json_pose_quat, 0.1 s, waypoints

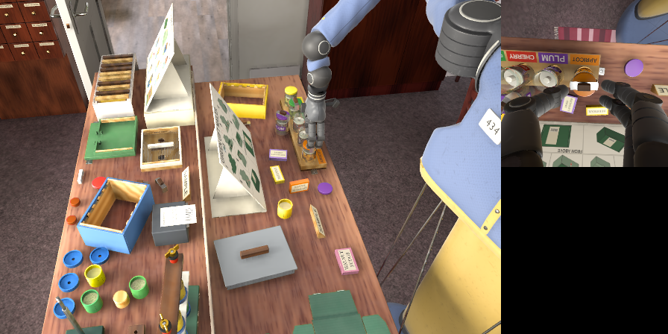R 151 -645 919, 0 -1 -100, 27 96 -1, 56, tips 0 -40 176, 15 39 178, -15 39 178. Base. Camera 810 343 1956, -27 -64 -72, -92 39 0
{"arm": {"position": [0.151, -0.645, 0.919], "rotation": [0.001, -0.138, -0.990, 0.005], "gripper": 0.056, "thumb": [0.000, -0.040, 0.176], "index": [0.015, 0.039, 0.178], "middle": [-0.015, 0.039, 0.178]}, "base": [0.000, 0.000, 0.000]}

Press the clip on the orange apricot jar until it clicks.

{"arm": {"position": [0.154, -0.634, 0.926], "rotation": [0.001, -0.131, -0.991, 0.002], "gripper": 0.044, "thumb": [0.000, -0.032, 0.176], "index": [0.015, 0.031, 0.178], "middle": [-0.015, 0.032, 0.178]}}
